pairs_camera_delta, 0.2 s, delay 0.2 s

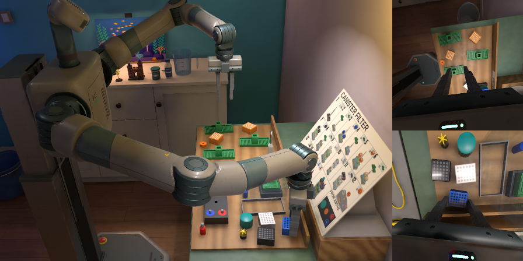R 309 298 1171, 5 85 52, 22 -52 83, 63. L 119 -141 1505, 6 85 52, 100 -4 -4, 38. Base. Camera 1720, -5 -85 -52

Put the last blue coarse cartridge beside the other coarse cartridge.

R: position x=+1 y=+3 z=+2 rotation rx=+0.0 ry=+0.5 rz=+0.2 grip=-12 | L: position x=+0 y=+0 z=+0 | base forward=+0 left=+0 turn_left=+0.0
